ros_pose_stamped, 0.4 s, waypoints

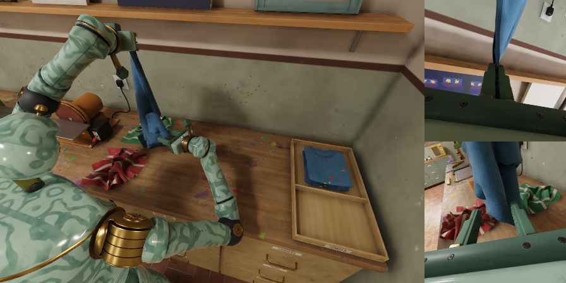R 524 -123 187, 30 93 -20, 95 -31 -1, 50. L 556 -38 534, 89 28 -35, -31 95 -1, 3. Base. Camera -17 -499 738, 70 22 -68, 29 -96 -1
right_pose: {position: {x: 0.5236, y: -0.1229, z: 0.1865}, orientation: {x: -0.628, y: -0.452, z: -0.512, w: 0.374}}
right_gripper: {position: 0.0499}
left_pose: {position: {x: 0.5556, y: -0.0378, z: 0.5342}, orientation: {x: -0.131, y: 0.811, z: 0.084, w: 0.564}}
left_gripper: {position: 0.0031}
base: {forward: 0.0000, left: 0.0000, turn_left: 0.000}

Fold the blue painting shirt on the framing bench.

right_pose: {position: {x: 0.5253, y: -0.1187, z: 0.1856}, orientation: {x: -0.628, y: -0.451, z: -0.512, w: 0.374}}
left_pose: {position: {x: 0.5563, y: -0.0371, z: 0.5340}, orientation: {x: -0.131, y: 0.811, z: 0.084, w: 0.564}}
left_gripper: {position: 0.0060}
